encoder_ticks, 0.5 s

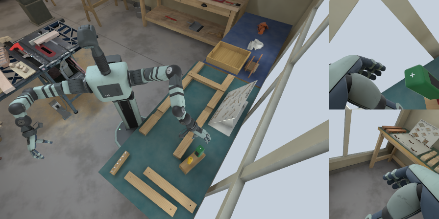R joints 141 94 67 114 72 0 -38, 451 -398 300, 16 43 -89, 94 -34 0, 80, tips 13 -7 104, 18 86 105, 3 86 105, -11 86 102. L joints 142 45 18 86 58 9 -1, 544 521 271, 10 9 -99, -51 -85 -13, 77, tips 12 5 105, 17 -84 105, 3 -85 106, -11 -85 103. Torso joints 812. Base. Camera 874 262 1206, -53 7 -84, 17 99 -2
3650,3116,2807,3345,2871,2046,1611,80,13,-7,104,18,86,105,3,86,105,-11,86,102,3661,2555,2256,3028,2711,2146,2034,77,12,5,105,17,-84,105,3,-85,106,-11,-85,103,812,0,0,2048

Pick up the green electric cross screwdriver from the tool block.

3650,3116,2807,3346,2871,2046,1611,81,13,-7,104,18,86,105,4,86,105,-11,87,102,3619,2499,2243,2966,2681,2094,1906,69,12,1,106,17,-82,106,3,-84,106,-11,-84,103,812,0,0,2048
